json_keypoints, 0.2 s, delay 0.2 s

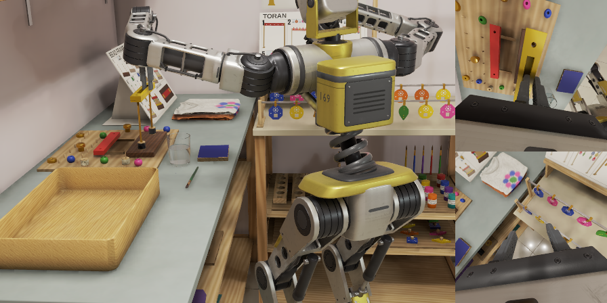R 457 -176 235, 56 19 -81, 33 -95 0, 60. L 484 376 201, 0 0 -100, -48 -88 0, 8. Base. Camera -1351 893 591, 88 -37 -31, -40 -92 -4
{"right": {"points": [390.2, -198.9, 331.8, 444.1, -138.2, 234.8, 470.2, -213.6, 235.0]}, "left": {"points": [484.0, 376.4, 320.8, 476.8, 364.0, 200.8, 490.4, 388.7, 200.7]}, "base": [0.0, 0.0, 0.000]}

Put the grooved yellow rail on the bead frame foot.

{"left": {"points": [484.0, 376.2, 286.4, 478.8, 367.3, 166.4, 488.6, 385.1, 166.3]}}
